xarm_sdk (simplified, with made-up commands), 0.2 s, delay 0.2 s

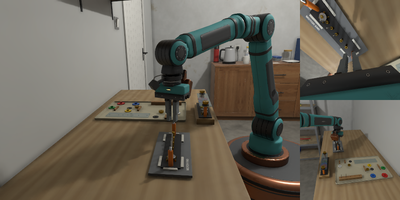R 722 383 895, 0 0 -100, 76 -65 0, 14. Camera 871 1058 1160, -10 -96 -27, -99 12 -5
arm.set_servo_cartesian([721.8, 383.3, 895.2, 179.9, -0.1, 49.8])
arm.set_gripper_position(107)

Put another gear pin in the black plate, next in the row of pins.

arm.set_servo_cartesian([696.8, 272.8, 895.4, 179.9, 0.2, 49.8])
